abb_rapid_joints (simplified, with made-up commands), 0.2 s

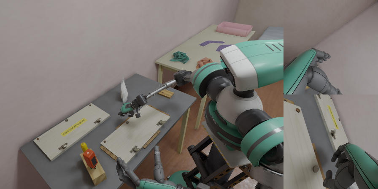R joints 7 62 -21 106 20 -62 45, 472 -433 77, -1 -27 -96, 97 -25 6, 13, tips 17 27 106, 17 67 108, 6 43 74, -10 40 66, -21 39 59. L joints 25 26 13 121 79 -61 69, 488 173 508, 14 -99 8, -99 -14 1, 96, tips 15 12 123, 21 -106 124, 4 -106 125, -13 -107 122, -28 -104 102. Torso joints 333. Base. Camera 530 468 970, -15 -77 -61, -98 21 -3
T_ROB_R: MoveAbsJ [6.7,62.5,-20.6,105.7,19.8,-62.4,45.4], v10, fine, tool0;
T_ROB_R: g_MoveTo 13.2;
T_ROB_R: Set_thumb [17.2,26.9,106.4];
T_ROB_R: Set_index [17.2,66.9,107.6];
T_ROB_R: Set_middle [6.4,43.2,73.6];
T_ROB_R: Set_ring [-9.6,39.8,65.7];
T_ROB_R: Set_little [-21.1,39.4,59.5];
T_ROB_L: MoveAbsJ [24.7,25.6,12.6,120.9,79.1,-60.9,68.7], v10, fine, tool0;
T_ROB_L: g_MoveTo 96.0;
T_ROB_L: Set_thumb [15.0,12.0,123.1];
T_ROB_L: Set_index [21.1,-105.6,124.2];
T_ROB_L: Set_middle [4.0,-106.2,125.3];
T_ROB_L: Set_ring [-12.6,-106.9,121.5];
T_ROB_L: Set_little [-28.1,-104.4,102.2];
Set_torso [332.8];
Set_base [0.0,0.0,0.0];

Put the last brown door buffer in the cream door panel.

T_ROB_R: MoveAbsJ [8.3,66.5,-16.7,111.0,25.7,-69.2,44.8], v300, fine, tool0;
T_ROB_R: Set_thumb [17.1,27.0,106.4];
T_ROB_R: Set_index [16.9,66.8,107.5];
T_ROB_R: Set_middle [6.4,43.2,73.8];
T_ROB_R: Set_little [-20.9,39.4,59.6];
Set_base [0.2,0.0,0.0];
